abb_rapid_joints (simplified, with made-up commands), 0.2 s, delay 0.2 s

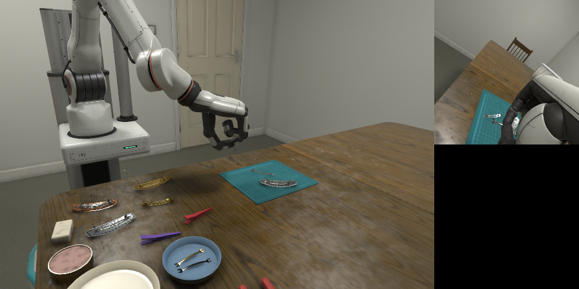R joints -13 18 113 55 58 -131, 547 308 98, 5 25 -97, 17 95 25, 0, tips 24 59 154, 27 74 156, 9 63 91, -14 60 82, -31 59 74. Torso joints 394. Camera 1123 -87 368, -80 48 -35, 51 86 2
MoveAbsJ [-13.5,18.3,112.7,55.0,57.7,-131.2], v10, fine, tool0;
g_MoveTo 0.0;
Set_thumb [24.4,58.9,154.3];
Set_index [26.6,74.3,155.9];
Set_middle [9.4,63.4,91.4];
Set_ring [-14.0,59.5,81.7];
Set_little [-30.8,58.9,74.3];
Set_torso [393.9];

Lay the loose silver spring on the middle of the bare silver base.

MoveAbsJ [-2.9,14.6,122.6,71.0,65.8,-147.4], v400, fine, tool0;
Set_thumb [24.8,61.4,153.0];
Set_index [26.7,72.9,155.2];
Set_middle [9.3,63.2,91.6];
Set_ring [-14.4,59.2,81.9];
Set_little [-30.3,58.7,74.7];
